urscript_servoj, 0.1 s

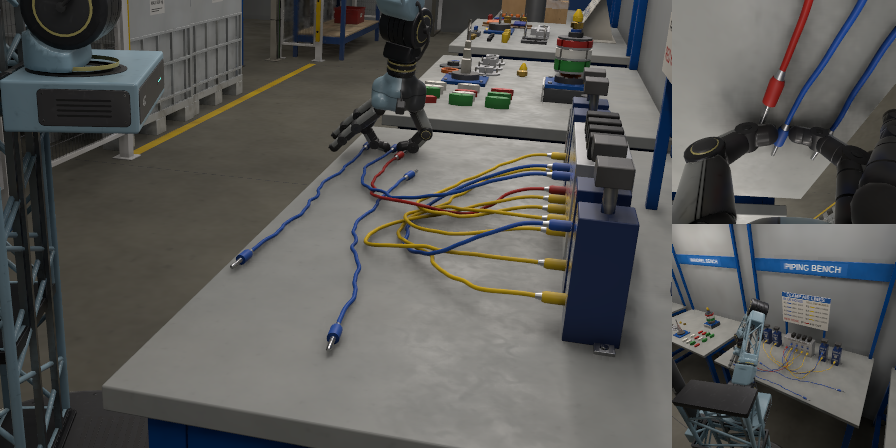R joints 2 50 35 106 -33 30 -120, 644 329 845, -1 20 -98, -99 15 4, 12, tips 0 -19 158, 30 124 157, 0 15 160, -30 124 157. Torso joints 523. Base. Camera 368 -1426 1293, 9 94 -33, 100 -8 4
servoj([0.0266, 0.8775, 0.6191, 1.8462, -0.5748, 0.5214, -2.1020])
rq_move(236)
set_thumb([0.000, -0.019, 0.158])
set_index([0.030, 0.124, 0.157])
set_middle([0.000, 0.015, 0.160])
set_ring([-0.030, 0.124, 0.157])
set_torso([0.523])
set_base([0.000, 0.000, 0.0000])

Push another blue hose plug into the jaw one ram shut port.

servoj([0.0278, 0.8788, 0.6198, 1.8469, -0.5744, 0.5209, -2.1032])
rq_move(255)
set_thumb([0.000, -0.012, 0.153])
set_index([0.030, 0.116, 0.163])
set_middle([0.000, 0.002, 0.152])
set_ring([-0.030, 0.116, 0.163])
set_base([0.000, 0.000, 0.0001])
